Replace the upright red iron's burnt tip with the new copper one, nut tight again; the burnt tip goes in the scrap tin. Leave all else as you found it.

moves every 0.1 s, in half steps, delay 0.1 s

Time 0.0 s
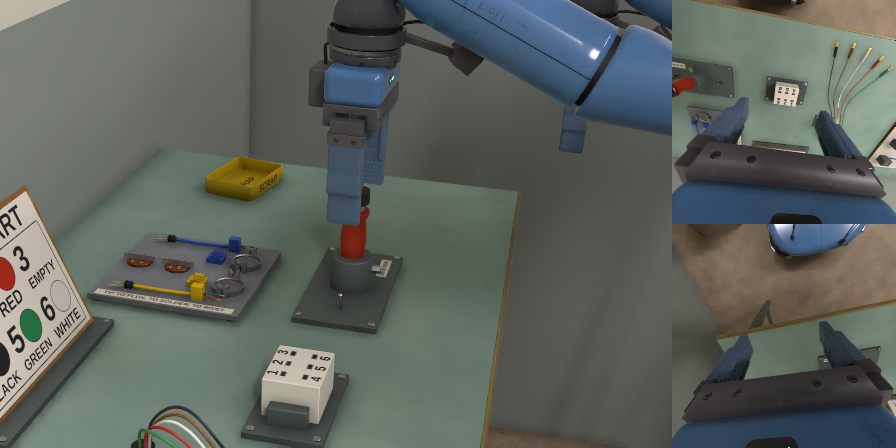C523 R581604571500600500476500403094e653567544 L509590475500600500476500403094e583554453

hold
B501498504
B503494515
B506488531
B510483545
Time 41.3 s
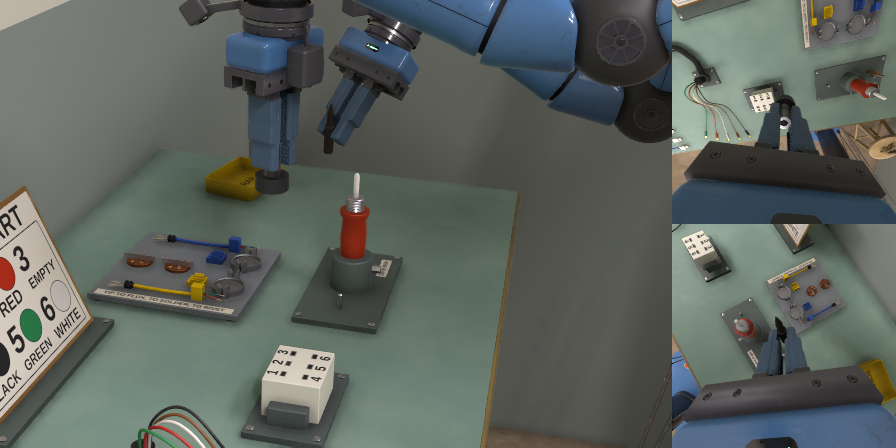C523 R503604559454581463419479555011e602589563 L489589495500600500557500582015e565547476

R470524563535494499500
R470522561536494497500
R470522561536494497500
R473522559534492496500
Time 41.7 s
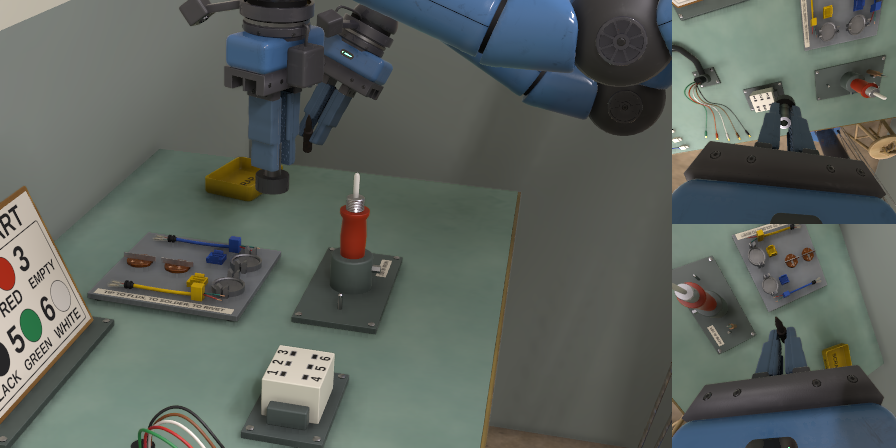C523 R495610575457589487416466543011e592587565 L489589495500600500557500582015e565547476

R473520557534490494500
R473518557535490492500
R475518558533488492500
R476518556533488492500
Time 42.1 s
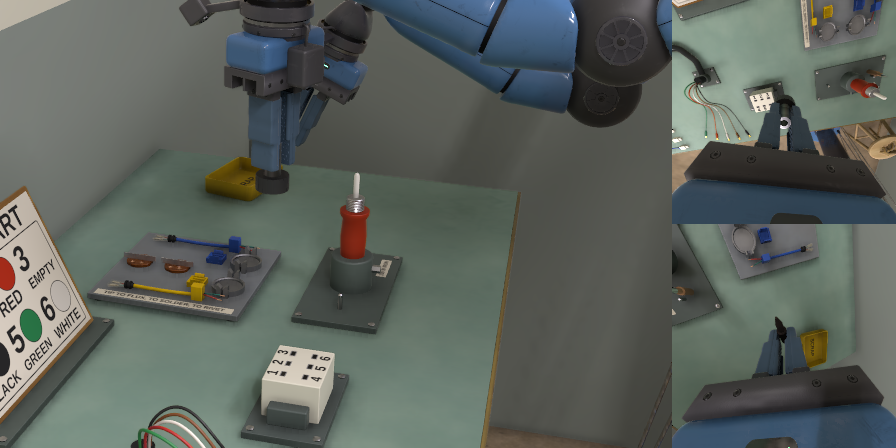C523 R489615588463593507411462526011e585585567 L489589495500600500557500582015e565547476

R474518555533488490500
R474516553532486489500
R477516552530484489500
R477516552530486489500
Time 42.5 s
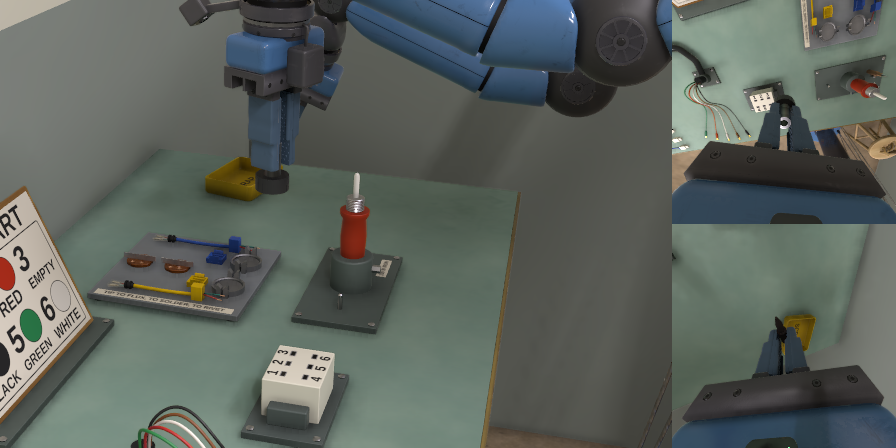C523 R484619600469592525406466507011e578582568 L489589495500600500557500582015e565547476

R477514552530486487500
R477514552530484487500
R477514552528484486500
R477514550529484484500
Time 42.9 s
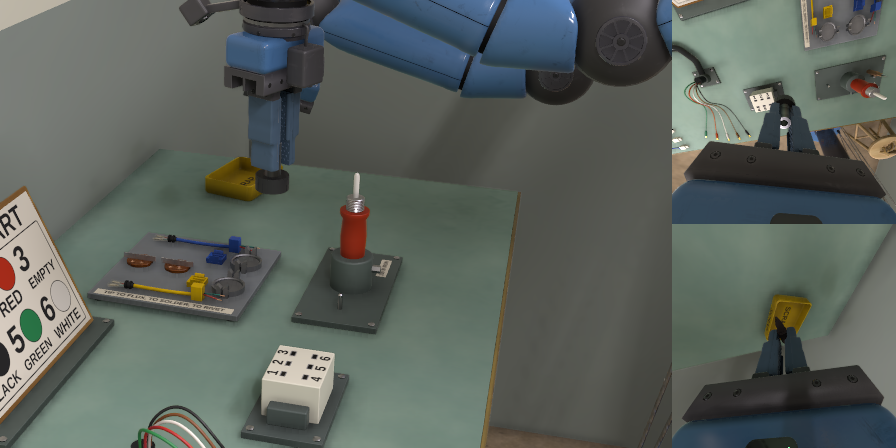C523 R478622611474587542403477489011e571579570 L489589495500600500557500582015e565547476

R478514548529484484500
R479514544527484484500
R482516539525484484500
R486518532522484485500
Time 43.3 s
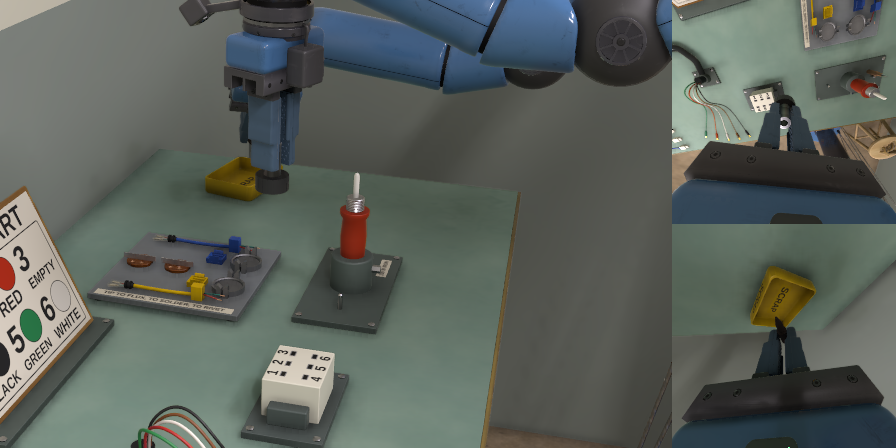C523 R474625620479581555403491476011e565576571 L489589495500600500557500582015e565547476

R490526524515490489500
R491532518507496496500
R495534513502498499500
R497532505
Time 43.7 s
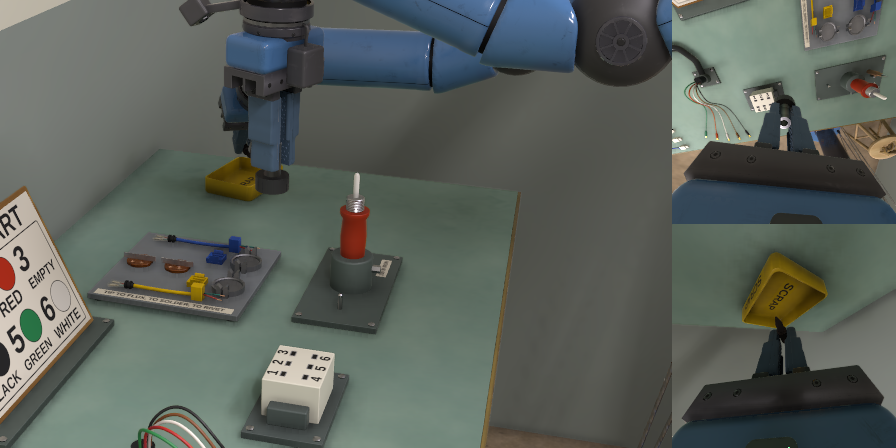C523 R471632626480576561405501469011e560572572 L489589495500600500557500582015e565547476

R500518502
R500504500
R500500498
hold
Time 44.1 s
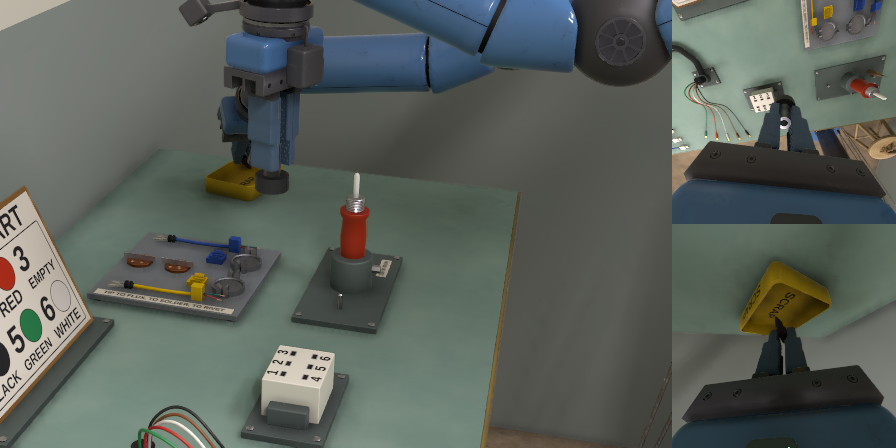C523 R471635626480577561405501469011e558570573 L489589495500600500557500582015e565547476

hold
hold
R502508500
R502518500
R500522500
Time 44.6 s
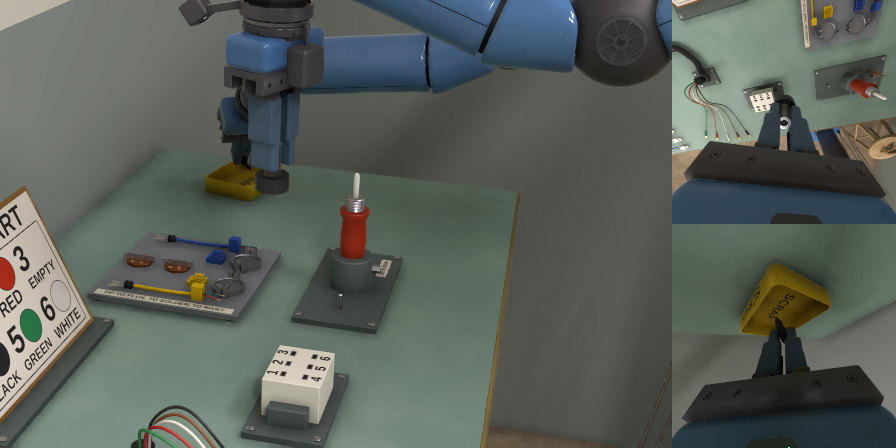C523 R471637626480577561405501469011e558570573 L489589495500600500557500582015e565547476

R500522500
R500522500
R500518500500500502500
R500510498
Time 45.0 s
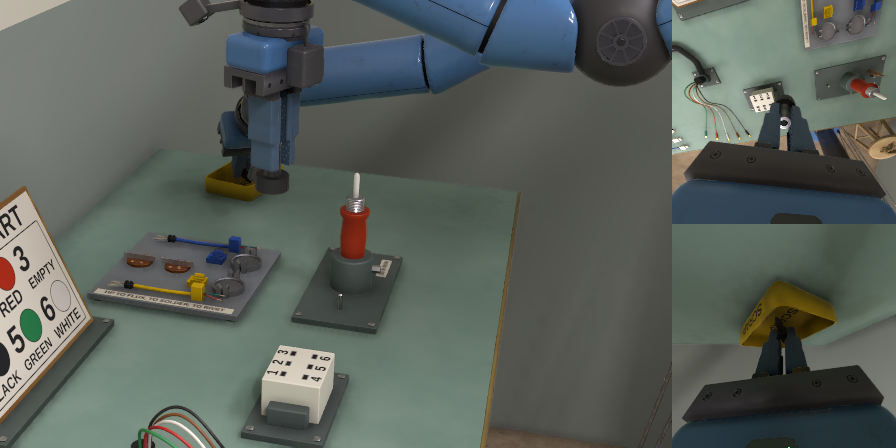C523 R471642626480577561405501469011e555568574 L489589495500600500557500582015e565547476

hold
hold
R502498500
hold
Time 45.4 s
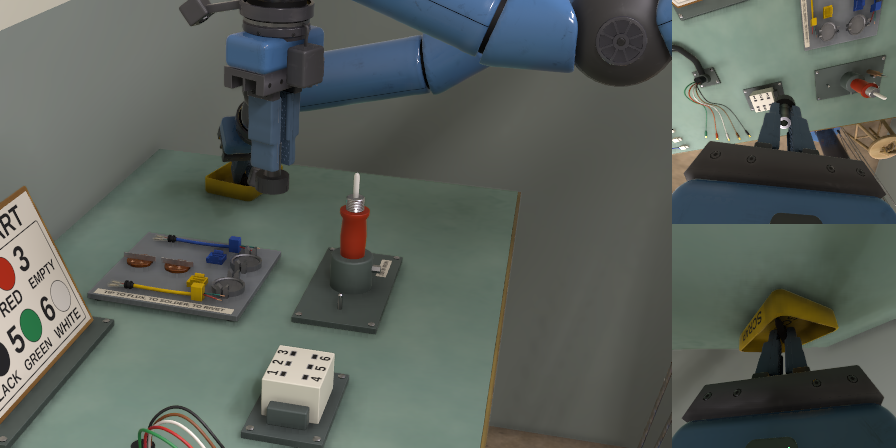C523 R471643626480577561405500469011e555568574 L489589495500600500557500582015e565547476

R502500500500500500512
R500500500
hold
hold
hold
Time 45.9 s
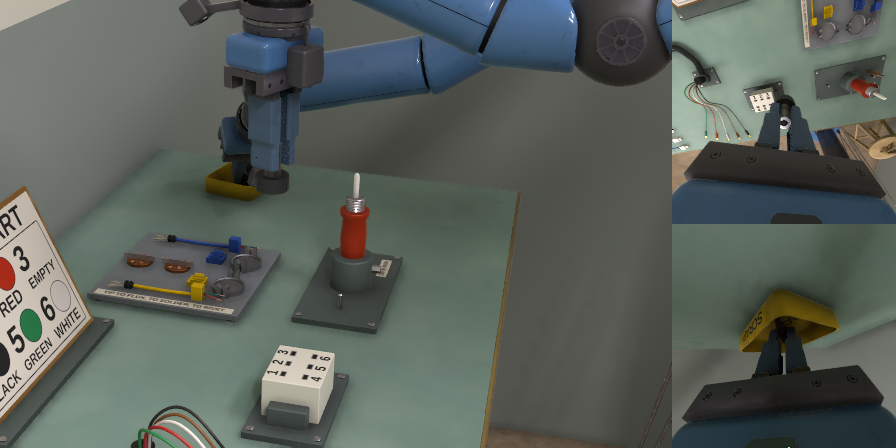C523 R471643626480577561405500469023e555568574 L489589495500600500557500582015e565547476

hold
hold
hold
R500496500
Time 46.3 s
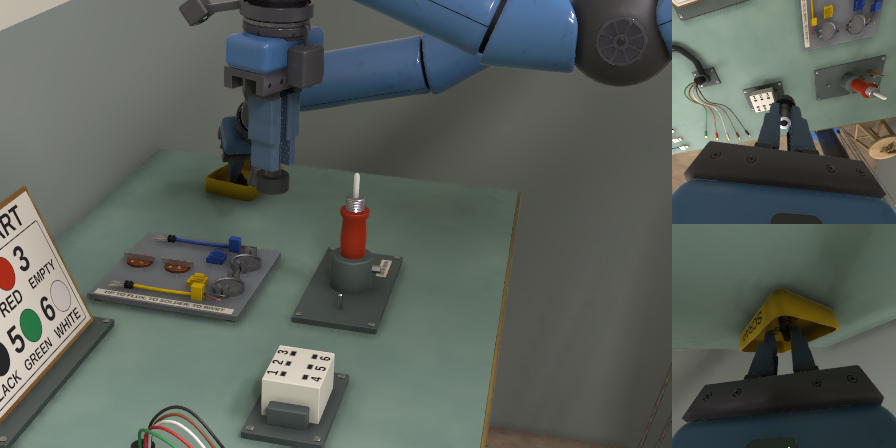C523 R471643626480577561405500469023e555568574 L489589495500600500557500582015e565547476

R500480500
R502462499
R508442492498502501500
R515430483495504503500
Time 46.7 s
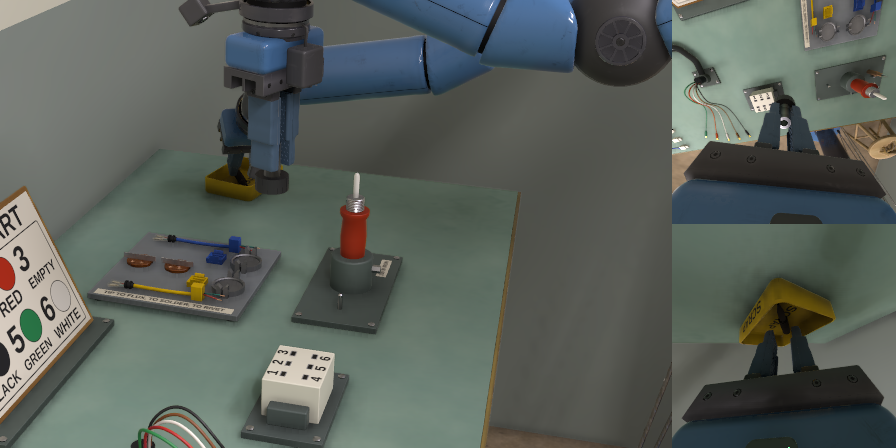C523 R471637626480577561405500469023e560571573 L489590495500600500557500582015e565547476

R518448476486510507500
R522474470479516511500
R527490466474520512500
R529494460472520512500
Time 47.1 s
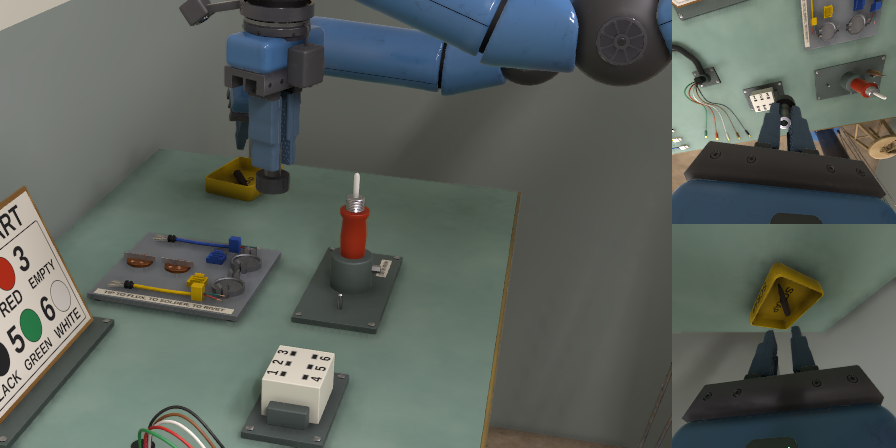C523 R475628621480581555403492476023e565575571 L489589495500600500557500582015e565547476

R532496456473520510500
R534496455471520509500
R532496454471520509500
R532496454471520509500
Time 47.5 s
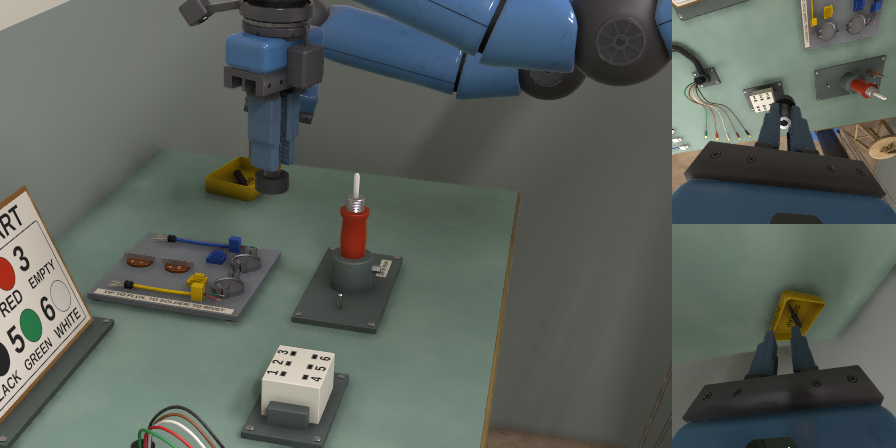C523 R483627610479591537402479497023e573580570 L489589495500600500557500582015e565547476

R533496452469520509500
R533496452469518509500
R535496451469518507500
R535496449469518507500
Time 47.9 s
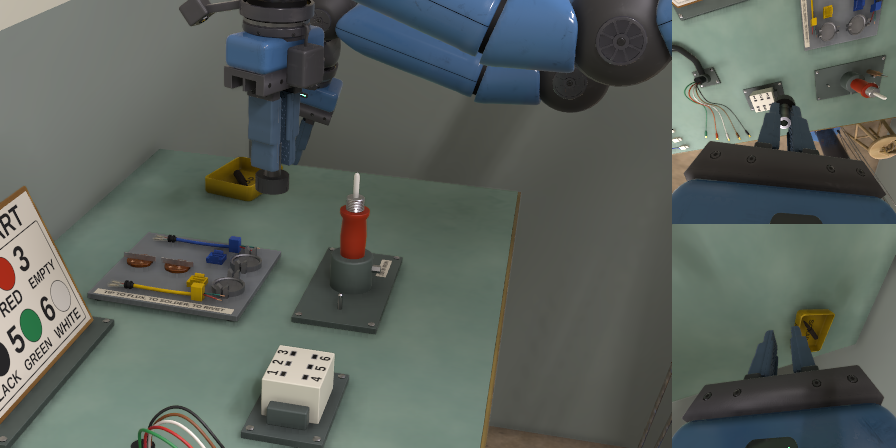C523 R490626599477596519405474516023e581583569 L489589495500600500557500582015e565547476

R535494449469516507500
R535494449467514506500
R535492449466514504500
R536492447466514504500
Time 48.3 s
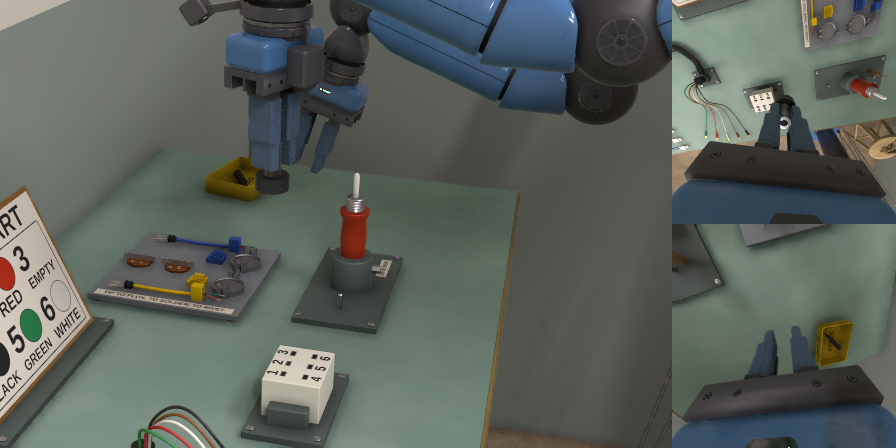C523 R497625589474596501409475532023e587586568 L489589495500600500557500582015e565547476

R536492445467512502500
R539492444467512502500
R539492444465510501500
R539490444465508501500
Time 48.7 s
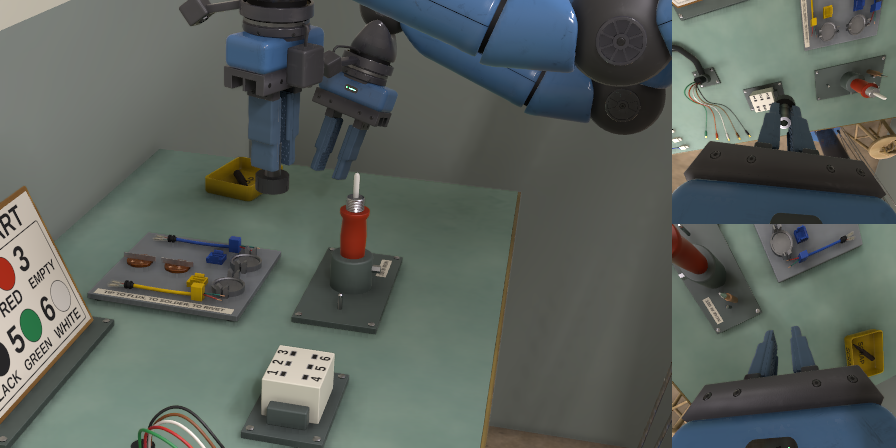C523 R505623577471593480413483547023e596588566 L489589495500600500557500582015e565547476

R539490444467508500500
R538490448469506499500
R529492460476504498500
R519494474484502500500
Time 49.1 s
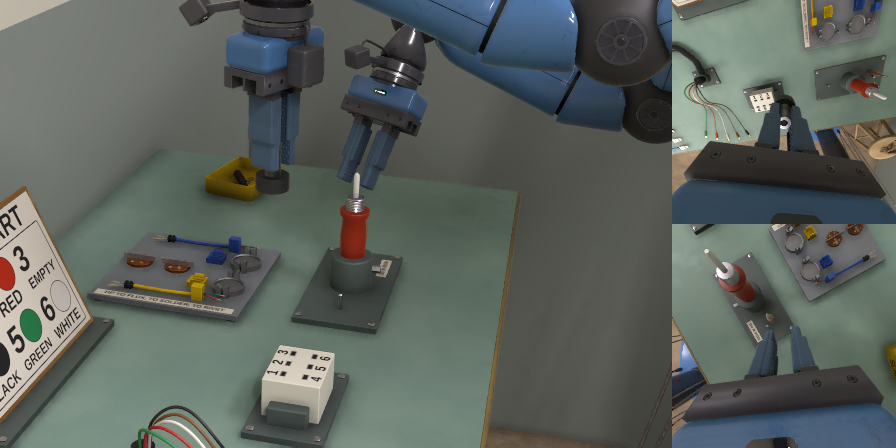C523 R514621564468585457417497555023e606589563 L489589495500600500557500582015e565547476

R510498486492500500500
hold
hold
hold
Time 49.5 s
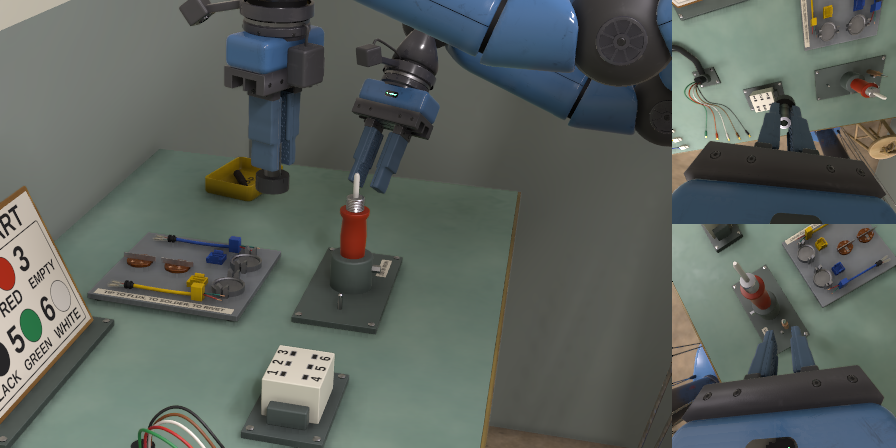C523 R516620561468582453417500555023e608589562 L489589495500600500557500582015e565547476

hold
hold
R502500500
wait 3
R495512495498500500509
R491524487
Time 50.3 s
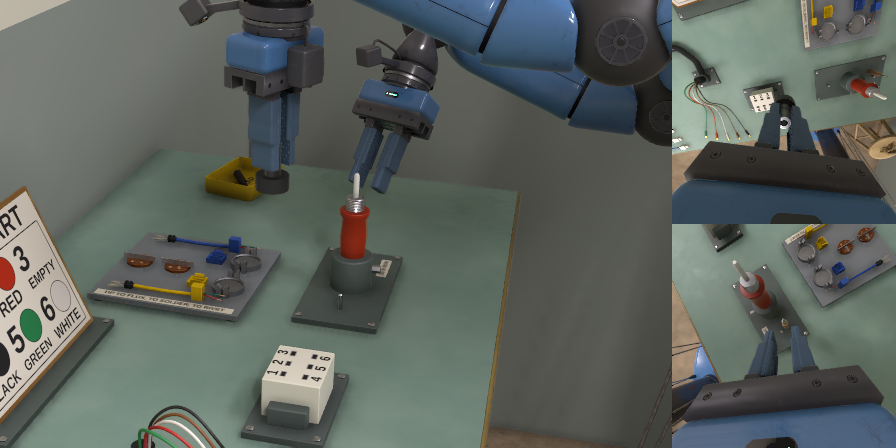C523 R516621561468582453417500555023e608589562 L489589495500600500557500582015e565547476

R486532480
R487534478
R488530481
R489526485
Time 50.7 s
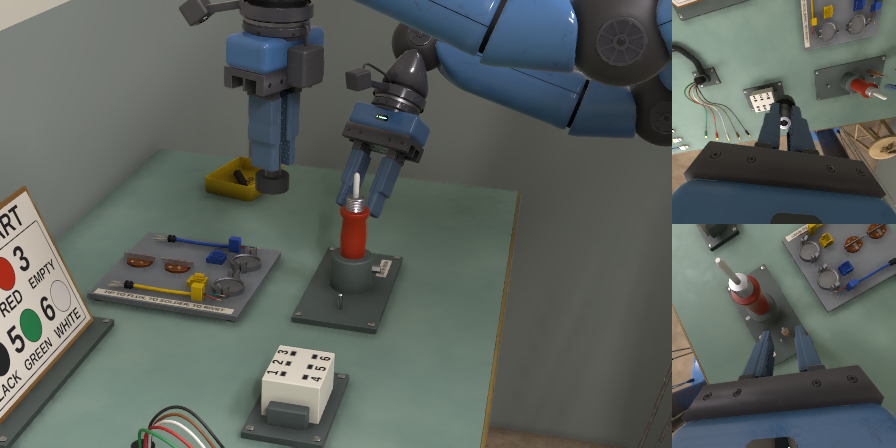C523 R512629557469582452417500555032e607589562 L489589495500600500557500582015e565547476

R491522485
R495518488
R498510493
hold
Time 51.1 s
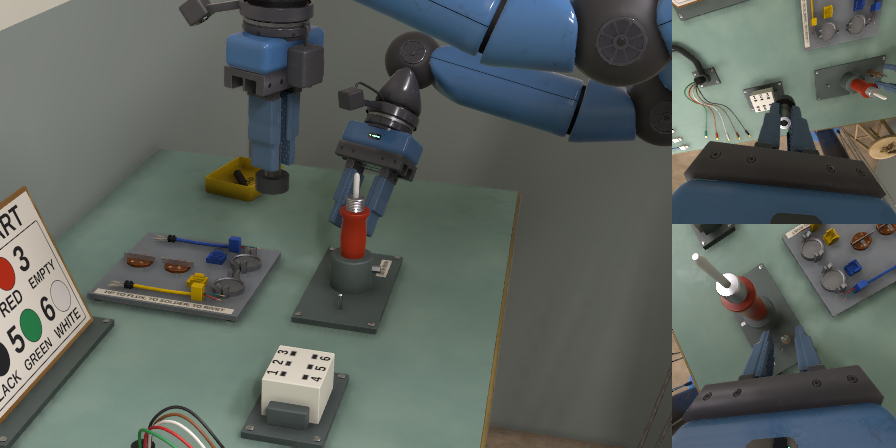C523 R511633554469582452417500555032e607589562 L489589495500600500557500582015e565547476

hold
hold
R502500500500500500468
hold
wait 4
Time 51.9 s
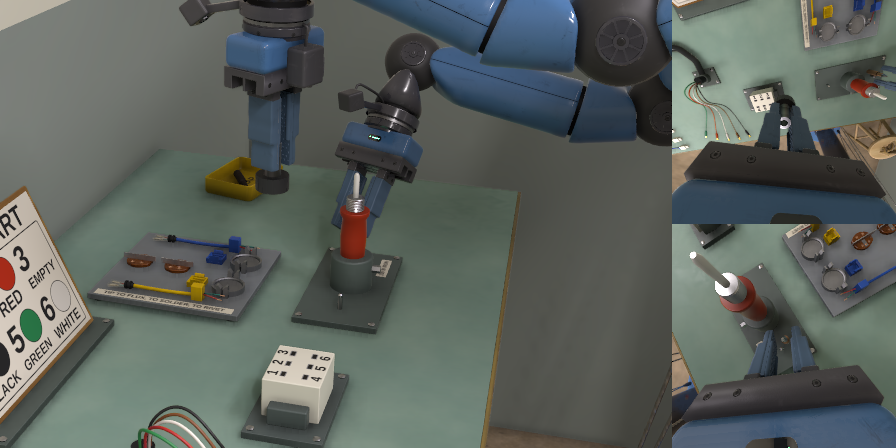C523 R511633554468582452417500555009e607589562 L489589495500600500557500582015e565547476

hold
hold
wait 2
R500484500
R500466500
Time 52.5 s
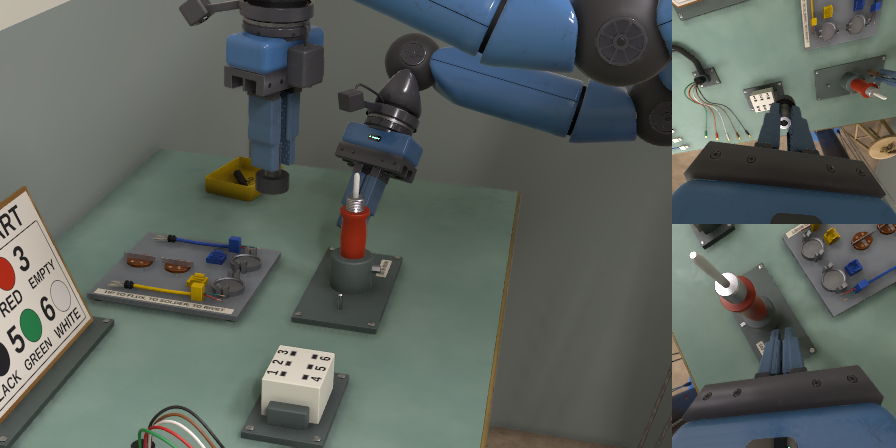C523 R511631554469582452417500555007e607589562 L489589495500600500557500582015e565547476

R500450500
R500440500
R500424498
R499410496
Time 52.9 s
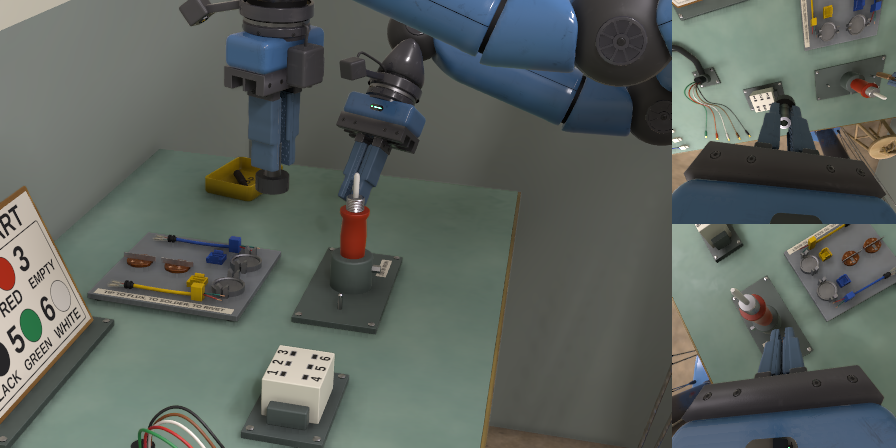C523 R511618554468582452417500555007e605589563 L489589495500600500557500582015e565547476

R499404487
R501408478
R503420470
R503436464500500502500
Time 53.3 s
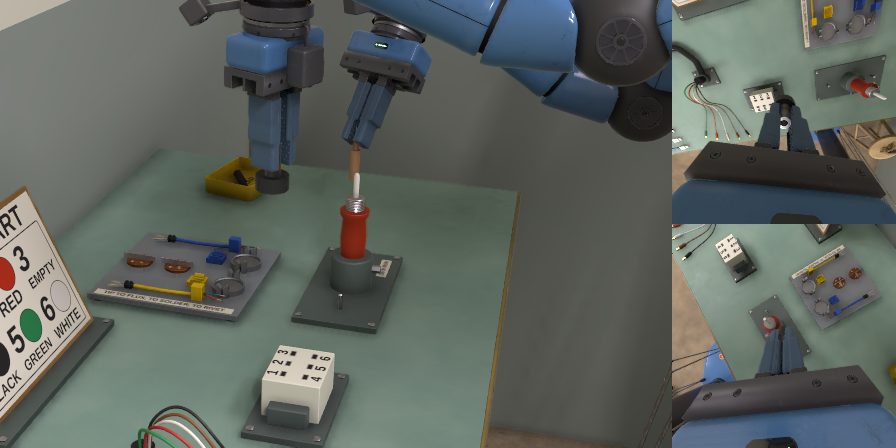C523 R511600551468582453417500556007e600589563 L489589495500600500557500582015e565547476

R501462461
R501486461
R500500465498500500500
R501506471
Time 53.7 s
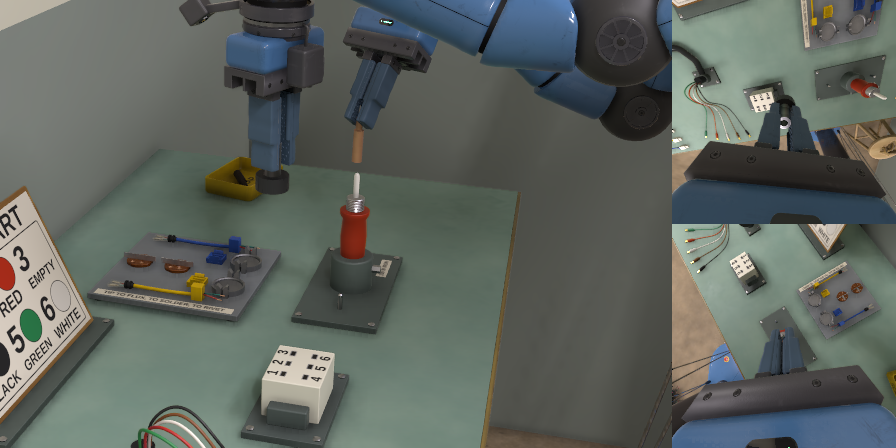C523 R511594542468582453417499556007e597588563 L489589495500600500557500582015e565547476

R501506486
hold
hold
hold
hold
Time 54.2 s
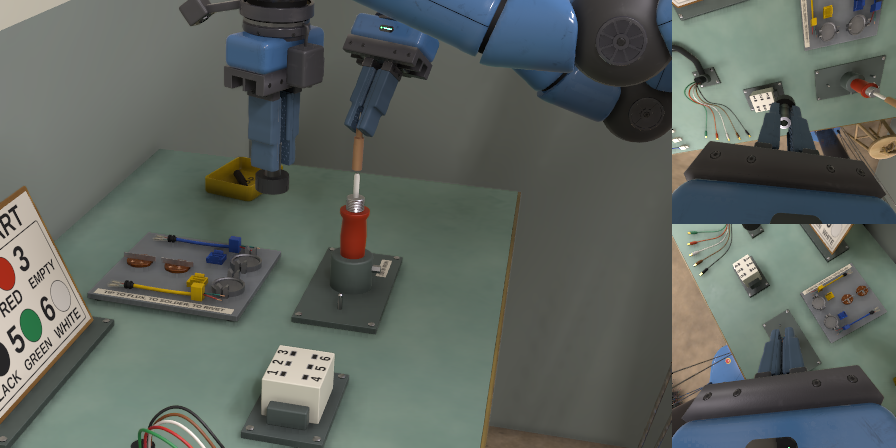C523 R511595540468582452417500556007e598588562 L489589495500600500557500582015e565547476

R500502498
R500506498
R502508500
R502510500
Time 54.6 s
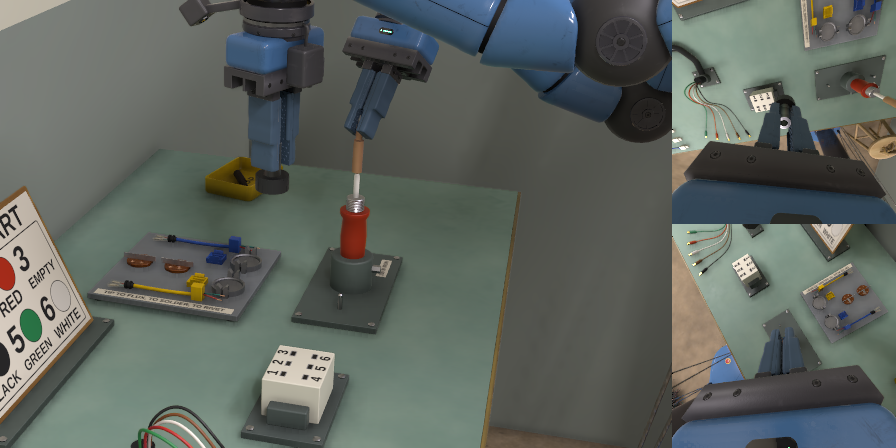C523 R511596539468582452417500556007e599589562 L489589495500600500557500582015e565547476

R502510500
R500510500
R500510500
R500512500
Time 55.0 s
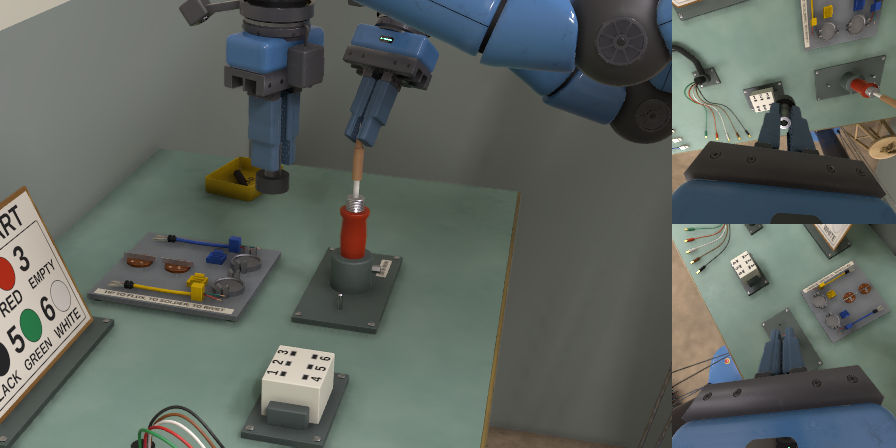C523 R511598539468582452417500556007e600589562 L489589495500600500557500582015e565547476

R500512500
R502510500
R502510500
R500510500
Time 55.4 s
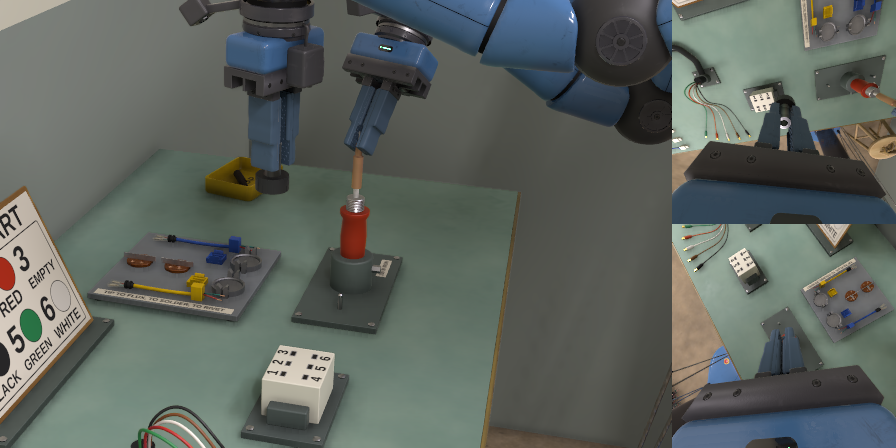C523 R512601539468582452417500556007e601589562 L489589495500600500557500582015e565547476

R500510500
R500510498
R500510500
R502506500
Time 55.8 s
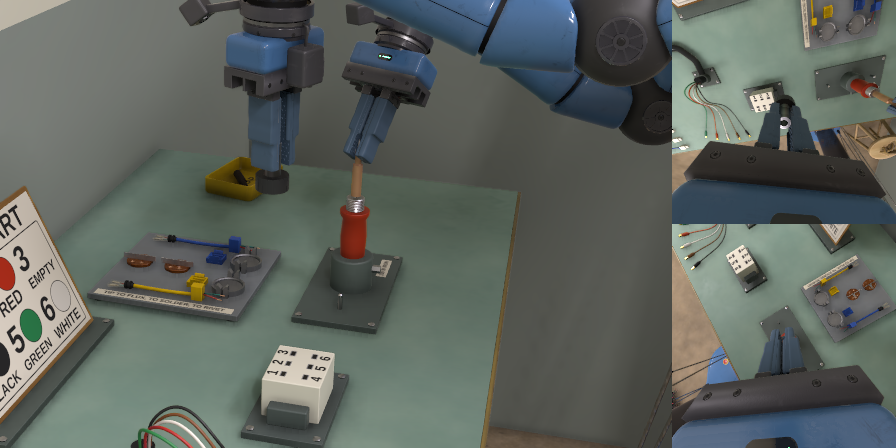C523 R511603539468582452417500556007e602589561 L489589495500600500557500582015e565547476

hold
hold
R500500500500500500526
hold
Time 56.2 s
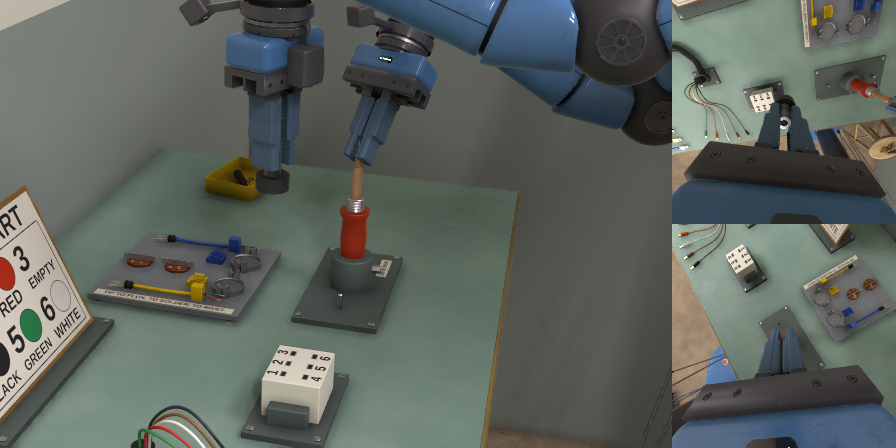C523 R512603539468581452417500556007e603589561 L489589495500600500557500582015e565547476

hold
hold
hold
hold
